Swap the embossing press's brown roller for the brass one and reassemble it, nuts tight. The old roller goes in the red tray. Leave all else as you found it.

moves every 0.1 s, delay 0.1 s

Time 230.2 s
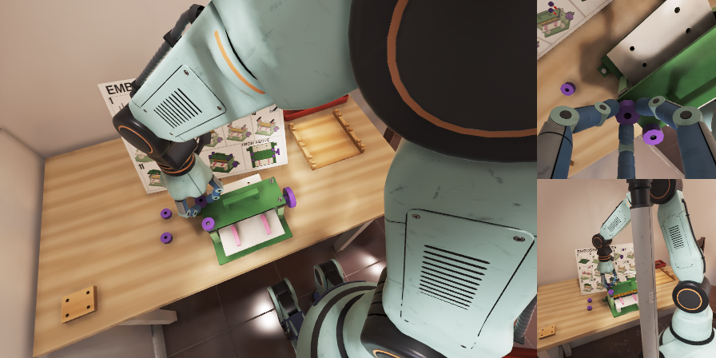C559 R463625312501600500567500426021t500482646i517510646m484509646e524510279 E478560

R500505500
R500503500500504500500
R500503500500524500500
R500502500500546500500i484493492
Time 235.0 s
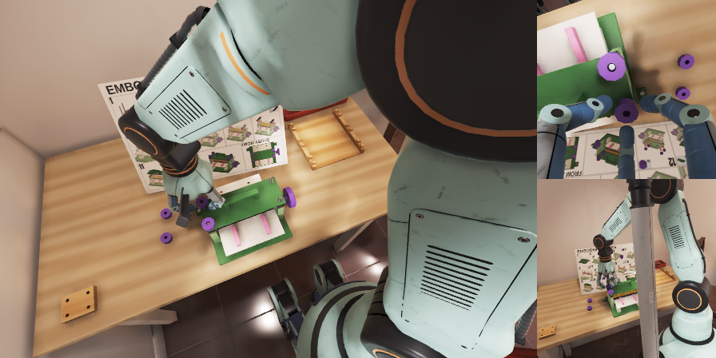C559 R463626312499600500405499530037t500474647i523513646m477513647e525510279 E478560

R500500500500442499500
R500500500500442500500
R500500500500442500500
R500500500500442500500
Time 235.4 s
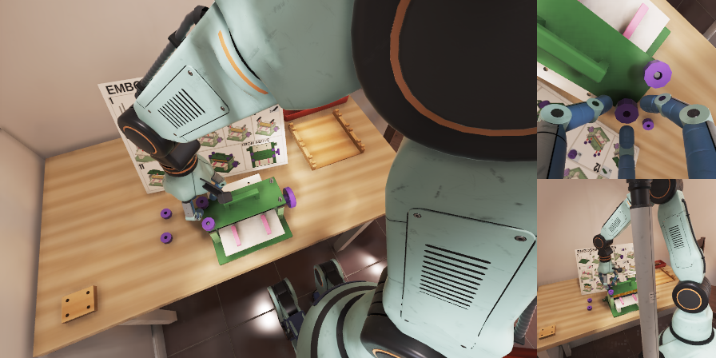C559 R463626312500600500416500446037t500474647i523513646m477513647e524510279 E478560

R499500500500442500500
R500500500500441500500
R500502500500442500500
R500503500500442500500t500506500i496498501m504497500
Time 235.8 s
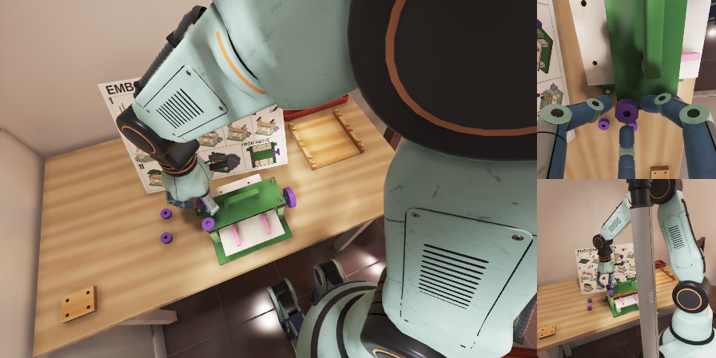C559 R463626312500600500489500401037t500474647i523513646m477513647e524510280 E478560

R500503500500442500500i491495501
R500503500500445500500t500506500m505497500
R500503500500466500500t500506500m505497500
R500501500500488500500i499499499m505497500
